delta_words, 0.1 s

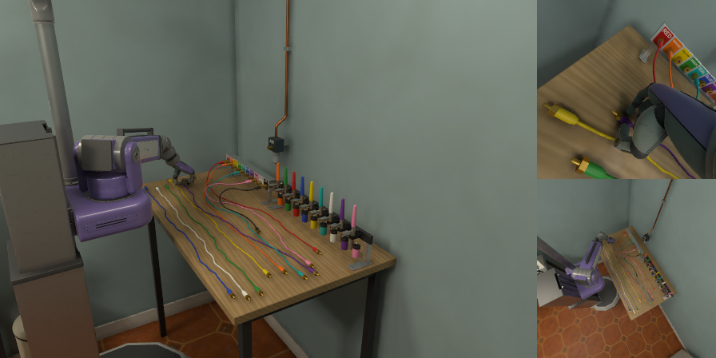R -383 739 1800, -9 99 -4, 89 10 44, 6, tips 17 30 104, 18 66 105, 6 36 87, -9 31 78, -18 32 70. Base. Camera 742, 0 36 93, 100 0 0

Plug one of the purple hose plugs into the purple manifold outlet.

R left 1 down 6 near 1 tipaway 0 close 1t500500500i500500500m500500500r500499499l500500500 B500500500
